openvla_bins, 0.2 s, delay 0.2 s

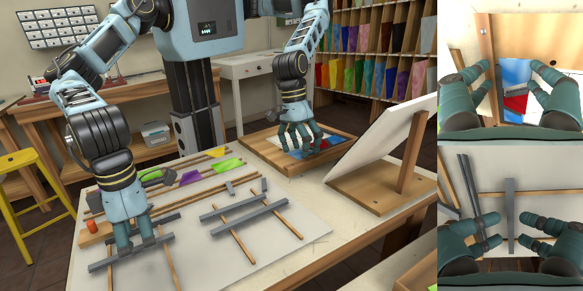R -143 176 441, 12 89 43, 38 36 -85, 22, tips 19 -19 109, 19 19 109, -19 19 109, -19 -19 109. L 224 8 657, 21 94 27, -38 -18 91, 57, tips 19 37 131, 19 -37 131, -19 -37 131, -19 37 132. Base. Camera 1211, -13 -89 -43

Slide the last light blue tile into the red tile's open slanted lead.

128 128 128 128 128 128 50 128 128 128 128 128 128 128 128 128 128 128 128 127 124 127 128 128 128 132 128 128 128 128 128 128 128 128 128 128 128 128 128 128 128
